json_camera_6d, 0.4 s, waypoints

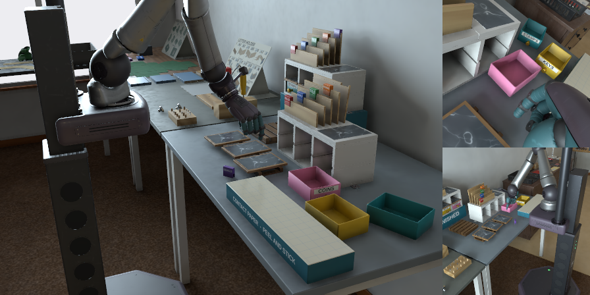R 101 -43 1453, 18 83 52, 68 27 -68, 30, tips 15 15 125, 15 78 125, 6 43 74, -10 40 66, -22 40 59. Base. Camera 630, -3 -93 -36
{"arm": {"position": [0.101, -0.043, 1.453], "rotation": [0.707, -0.480, 0.519, 0.683, 0.274, -0.677], "gripper": 0.030, "thumb": [0.015, 0.015, 0.125], "index": [0.015, 0.078, 0.125], "middle": [0.006, 0.043, 0.074], "ring": [-0.010, 0.040, 0.066], "little": [-0.022, 0.040, 0.059]}, "base": [0.000, 0.000, 0.000]}

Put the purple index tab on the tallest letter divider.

{"arm": {"position": [0.024, 0.024, 1.458], "rotation": [0.603, -0.512, 0.611, 0.778, 0.211, -0.591], "gripper": 0.031, "thumb": [0.015, 0.015, 0.125], "index": [0.015, 0.079, 0.125], "middle": [0.006, 0.043, 0.075], "ring": [-0.010, 0.041, 0.065], "little": [-0.021, 0.040, 0.059]}, "base": [0.000, 0.000, 0.000]}
